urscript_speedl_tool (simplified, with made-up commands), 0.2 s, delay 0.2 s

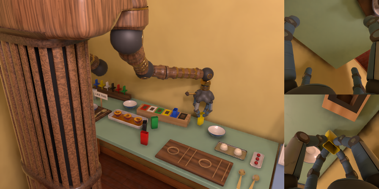R 407 796 1376, 0 100 0, 74 0 67, 40, tips 0 -30 178, 20 0 179, 0 30 178, -20 0 178. L -551 747 1694, 0 100 0, 86 0 -51, 195, tips 0 110 179, 110 0 179, 0 -110 179, -110 0 179. Base. Camera 898, 0 43 90, 100 -1 0

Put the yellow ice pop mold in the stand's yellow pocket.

right: speedl(in_tool([0.062, -0.028, -0.162, -0.01, 0.00, -0.13]), a=5)
right: rq_move(222)
right: set_thumb([0.000, 0.005, -0.001])
right: set_index([0.000, 0.000, 0.000])
right: set_middle([0.000, -0.005, 0.000])
right: set_ring([0.005, 0.000, -0.002])
left: speedl(in_tool([0.000, 0.000, 0.000, 0.00, 0.00, 0.00]), a=5)
left: rq_move(0)
left: set_thumb([0.000, 0.000, 0.000])
left: set_index([0.000, 0.000, 0.000])
left: set_middle([0.000, 0.000, 0.000])
left: set_ring([0.000, 0.000, 0.000])
set_base([0.000, 0.000, 0.00])
